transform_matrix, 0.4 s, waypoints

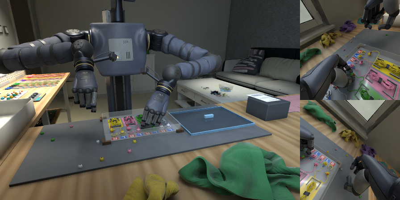R 506 -162 105, 0 0 -100, 100 0 0, 11, tips 17 29 106, 17 66 108, 6 43 74, -10 40 66, -21 39 60. L 504 11 28, -19 -33 -93, -87 50 0, 1, tips 14 -34 124, 16 -57 126, 6 -44 71, -10 -40 63, -21 -39 57. Base. Camera 1110 -147 324, -91 28 -30, 29 96 -2
right matrix: -0.002 1.000 0.003 0.506 1.000 0.002 0.000 -0.162 0.000 0.003 -1.000 0.105; gripper: 0.011; thumb: 0.017 0.029 0.106; index: 0.017 0.066 0.108; middle: 0.006 0.043 0.074; ring: -0.010 0.040 0.066; little: -0.021 0.039 0.060
left matrix: -0.461 -0.867 -0.189 0.504 -0.803 0.498 -0.326 0.011 0.377 0.002 -0.926 0.028; gripper: 0.001; thumb: 0.014 -0.034 0.124; index: 0.016 -0.057 0.126; middle: 0.006 -0.044 0.071; ring: -0.010 -0.040 0.063; little: -0.021 -0.039 0.057
base: 0.000 0.000 0.000

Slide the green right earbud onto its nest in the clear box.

right matrix: 0.005 1.000 0.002 0.506 1.000 -0.005 -0.003 -0.162 -0.003 0.002 -1.000 0.105; gripper: 0.012; index: 0.017 0.066 0.109; middle: 0.007 0.043 0.075
left matrix: -0.461 -0.867 -0.191 0.505 -0.804 0.499 -0.325 0.011 0.377 0.004 -0.926 0.029; gripper: 0.000; thumb: 0.015 -0.041 0.122; index: 0.017 -0.049 0.124; middle: 0.006 -0.044 0.065; ring: -0.010 -0.041 0.058; little: -0.021 -0.040 0.054
